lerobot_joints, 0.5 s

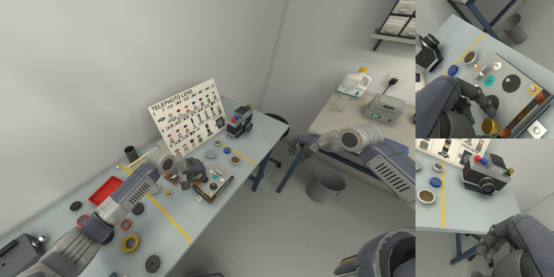R joints 86 73 -87 96 74 -58 -1, 484 -399 191, 0 0 -100, 99 17 0, 21, tips 14 29 124, 23 64 125, 7 65 125, -10 40 66, -21 39 60. L joints 26 39 -67 83 48 -64 -21, 493 -5 72, 0 0 -100, -49 87 0, 8, tips 3 -30 125, 26 -62 125, 7 -44 71, -10 -41 65, -22 -40 57. Torso joints 687. Base. Camera 114 -11 701, 70 -8 -71, -11 -99 0
{"right_j1.pos": 86.2, "right_j2.pos": 72.8, "right_j3.pos": -86.7, "right_j4.pos": 96.4, "right_j5.pos": 73.7, "right_j6.pos": -57.6, "right_j7.pos": -0.8, "right_grip.pos": 22, "right_thumb_x.pos": 14.5, "right_thumb_y.pos": 28.7, "right_thumb_z.pos": 124.3, "right_index_x.pos": 23.4, "right_index_y.pos": 64.4, "right_index_z.pos": 125.0, "right_middle_x.pos": 6.6, "right_middle_y.pos": 65.3, "right_middle_z.pos": 125.3, "right_ring_x.pos": -9.8, "right_ring_y.pos": 39.6, "right_ring_z.pos": 65.9, "right_little_x.pos": -21.0, "right_little_y.pos": 38.9, "right_little_z.pos": 59.9, "left_j1.pos": 25.9, "left_j2.pos": 38.9, "left_j3.pos": -67.0, "left_j4.pos": 83.1, "left_j5.pos": 48.1, "left_j6.pos": -63.8, "left_j7.pos": -20.9, "left_grip.pos": 8, "left_thumb_x.pos": 3.4, "left_thumb_y.pos": -30.3, "left_thumb_z.pos": 124.8, "left_index_x.pos": 26.5, "left_index_y.pos": -62.0, "left_index_z.pos": 125.3, "left_middle_x.pos": 6.7, "left_middle_y.pos": -44.5, "left_middle_z.pos": 70.8, "left_ring_x.pos": -9.5, "left_ring_y.pos": -40.8, "left_ring_z.pos": 64.7, "left_little_x.pos": -21.8, "left_little_y.pos": -40.0, "left_little_z.pos": 57.3, "t1.pos": 686.9, "forward.pos": 0.0, "left.pos": 0.0, "turn_left.pos": 0.0}

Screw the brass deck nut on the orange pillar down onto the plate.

{"right_j1.pos": 86.2, "right_j2.pos": 72.8, "right_j3.pos": -86.7, "right_j4.pos": 96.4, "right_j5.pos": 73.7, "right_j6.pos": -57.6, "right_j7.pos": -0.8, "right_grip.pos": 22, "right_thumb_x.pos": 14.6, "right_thumb_y.pos": 28.8, "right_thumb_z.pos": 124.3, "right_index_x.pos": 23.4, "right_index_y.pos": 64.8, "right_index_z.pos": 125.6, "right_middle_x.pos": 6.6, "right_middle_y.pos": 65.1, "right_middle_z.pos": 125.3, "right_ring_x.pos": -9.9, "right_ring_y.pos": 40.0, "right_ring_z.pos": 65.4, "right_little_x.pos": -21.2, "right_little_y.pos": 39.7, "right_little_z.pos": 59.3, "left_j1.pos": 25.9, "left_j2.pos": 38.9, "left_j3.pos": -67.0, "left_j4.pos": 83.1, "left_j5.pos": 48.1, "left_j6.pos": -63.8, "left_j7.pos": -20.9, "left_grip.pos": 0, "left_thumb_x.pos": 16.3, "left_thumb_y.pos": -38.2, "left_thumb_z.pos": 122.8, "left_index_x.pos": 16.3, "left_index_y.pos": -53.7, "left_index_z.pos": 123.4, "left_middle_x.pos": 6.6, "left_middle_y.pos": -44.5, "left_middle_z.pos": 70.1, "left_ring_x.pos": -9.5, "left_ring_y.pos": -40.8, "left_ring_z.pos": 64.8, "left_little_x.pos": -21.6, "left_little_y.pos": -40.0, "left_little_z.pos": 57.3, "t1.pos": 686.9, "forward.pos": 0.0, "left.pos": 0.0, "turn_left.pos": 0.0}
